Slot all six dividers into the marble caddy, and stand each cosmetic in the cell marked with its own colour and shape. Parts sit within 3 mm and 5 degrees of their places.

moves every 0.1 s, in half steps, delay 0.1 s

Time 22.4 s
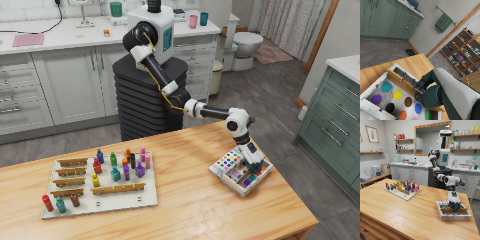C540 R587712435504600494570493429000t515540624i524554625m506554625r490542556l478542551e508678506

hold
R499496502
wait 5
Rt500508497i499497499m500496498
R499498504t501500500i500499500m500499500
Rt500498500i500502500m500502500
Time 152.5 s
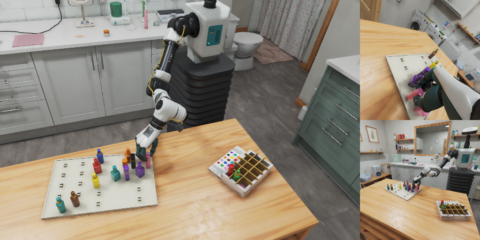C540 R478705442498600498427497431016t515531624i521562626m505562625r490540566l478539559e483683537

R509432502500488500500
R519410502500484500500
R542402501500476500500
R567412500500470500500
R593436499500466500500
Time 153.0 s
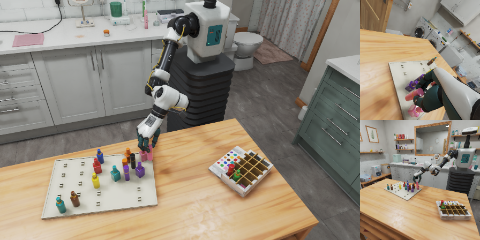C540 R481689442497600497436496423016t515531624i521562625m505562625r490540566l478539559e483679533

R608460499500464500500
R617482497500466500500
R617490497500466500500
R617496497500468500500
R617496497500468500500
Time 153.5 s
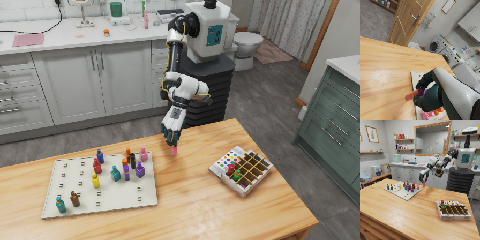C540 R511680441498600497465496406016t515531624i521562625m505562625r490540566l478539559e508680528

R618496499498466499500
R618496499498466499500
R618498499500468500500
R617496497500468500500
R617496497500466500500
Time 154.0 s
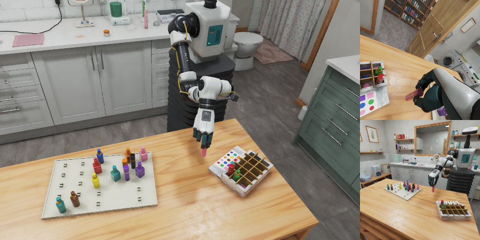C540 R538680440499600496490496401016t515531624i521562625m505562625r490540566l478539559e526678529

R614496498498468499500
R606496499498472499500
R593496499500474497500
R569496501501480498500
R544496501500488500500
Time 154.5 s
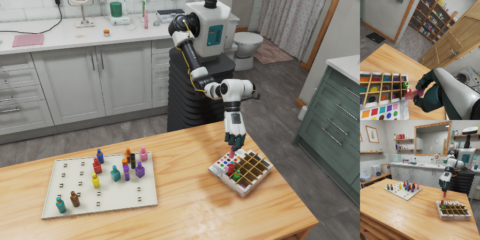C540 R566680439500600496517496402016t515531624i521562625m505562625r490540566l478539559e542672530

R522496501498494499500
R508496503498498499500
hold
hold
hold
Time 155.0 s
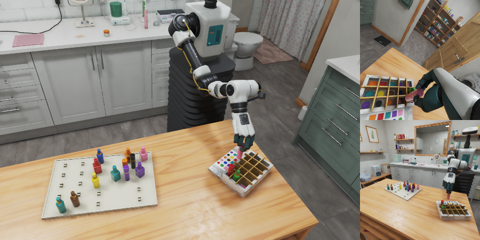C540 R572680438501600496523496403016t515531624i521561625m505562625r490540566l478539559e545670531

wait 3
R499508502
R498522499
R500540500499500502500
R502552501
R500554503497500500500
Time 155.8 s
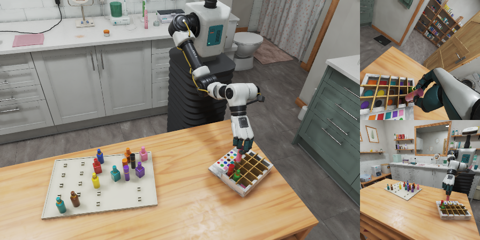C540 R572686438501600496523496403016t515531624i521561625m505562625r490540566l478539559e543673532

R500544503497500500500
R500528503
R502516504
hold
hold
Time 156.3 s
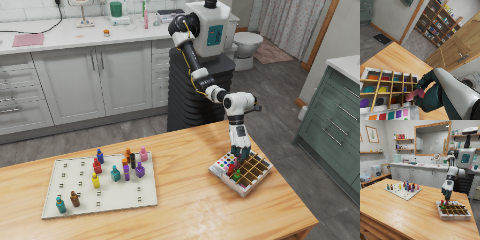C540 R572695438500600495523495403016t515531624i521561625m505562625r490540566l478539559e542676535

R500496503
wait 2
R502498501
R503502500
R503508500
R502514501
R500520503
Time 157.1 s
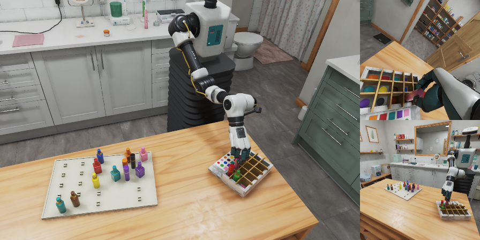C540 R572697437500600495523495403016t515531624i521561625m505562625r490540566l478539559e542676535

R500522503
R502522504
R502518504
R500512503
R500506503
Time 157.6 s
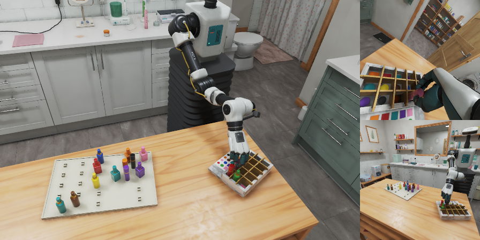C540 R572704438500600495523495403016t515531624i521561625m505562625r490540566l478539559e541678536

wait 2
Rt500501500i500501500m499500500
Rt500501500i500501500m499500500
Rt500499500m500501500
R500494503t500497500i500502500m501503500
R500482503500502500500t500495500i499504500m500505500
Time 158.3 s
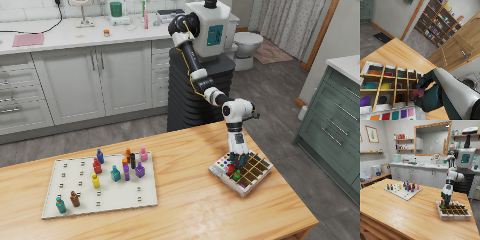C540 R572704438500600495523495403018t515530624i522563626m504563625r490540566l478539559e541678536

R496466502500504500500t500494500i501506500m501506500
R478448503500512500500t500497500m501504500
R452440507499520502500i502503500m502502500
R423450510500528500500i501501500
R400470510500532500500i501500500
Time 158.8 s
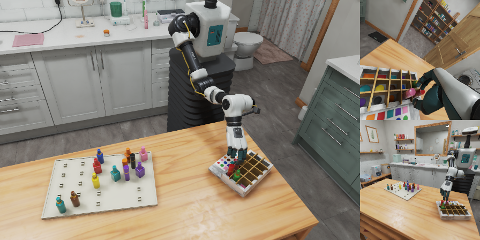C540 R568696438500600495515495401030t514524624i523569626m506569625r490540566l478539559e541677535

R388486509500534500500
R388492509500534500500
R388494509500534500500
R388496509502534501500
R388496509502534501500
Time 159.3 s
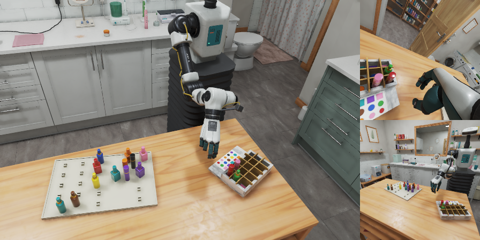C540 R540692440499600495486495401030t514525624i524569626m506569625r490540566l478539559e526683535

R390496510500534500500
R387498511500534500500
R387496511500534500500
R388494509500534500500
R390496510500534500500
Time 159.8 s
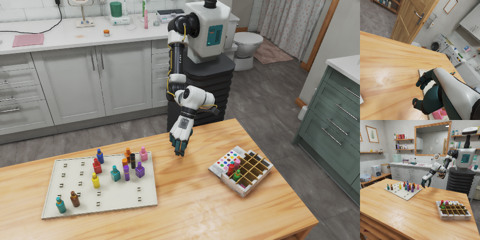C540 R511692442498600496457495410030t514525624i524569626m506569625r490540566l478539559e506685534

R390496510502534501500
R388496509502534501500
R388496509500534500500
R390496510500534500500
R389494512499534502500
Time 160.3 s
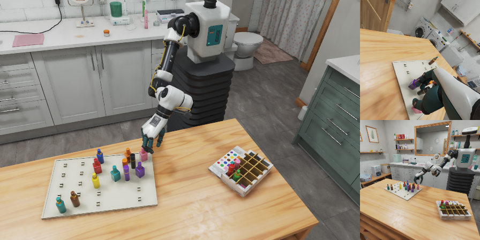C540 R482692443497600497432496427030t514525624i524569626m506569625r490540566l478539559e484681534

R388494509499534502500
R387496511500534500500
R388494509500534500500
R390496510500534500500
R390496510500534500500
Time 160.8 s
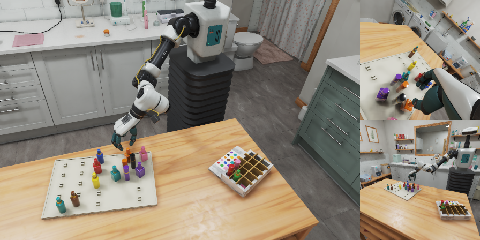C540 R452692445497600498413496451030t514525624i524569626m506569625r490540566l478539559e466671535

R400496510500530500500
R414494508499526502500
R438496506500520503500
R461494506502512501500
R482496504500506500500
